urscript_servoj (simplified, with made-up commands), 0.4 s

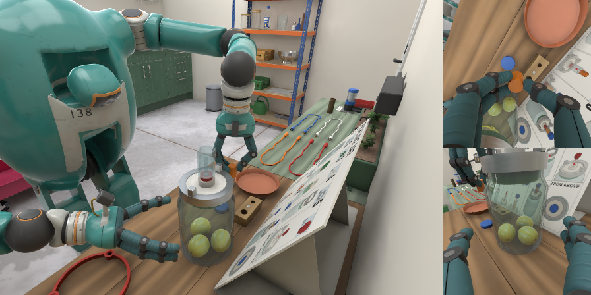R joints 23 50 -50 110 128 4 5, 446 -70 847, 63 75 -18, 77 -64 0, 126, tips 0 -75 145, 12 74 147, -12 74 147. L joints 81 48 -71 94 -96 86 93, 479 131 900, 0 0 -100, 86 50 0, 14, tips 0 16 144, 12 -15 146, -12 -15 146. Torso joints 483. Base. Camera 740 -313 1221, -49 74 -47, 83 56 2
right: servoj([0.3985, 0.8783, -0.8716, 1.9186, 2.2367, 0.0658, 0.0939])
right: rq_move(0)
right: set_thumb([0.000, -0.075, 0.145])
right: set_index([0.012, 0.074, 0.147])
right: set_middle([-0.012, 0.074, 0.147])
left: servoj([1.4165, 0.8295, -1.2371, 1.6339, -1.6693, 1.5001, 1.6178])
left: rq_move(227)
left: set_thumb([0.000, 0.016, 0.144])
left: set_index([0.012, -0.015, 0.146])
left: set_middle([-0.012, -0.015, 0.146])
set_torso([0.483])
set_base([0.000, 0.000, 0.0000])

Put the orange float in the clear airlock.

right: set_thumb([0.000, -0.076, 0.145])
left: servoj([1.5817, 0.7471, -1.1743, 1.5446, -1.5617, 1.6374, 1.7249])
left: rq_move(254)
left: set_thumb([0.000, 0.010, 0.142])
left: set_index([0.012, -0.010, 0.144])
left: set_middle([-0.012, -0.010, 0.145])
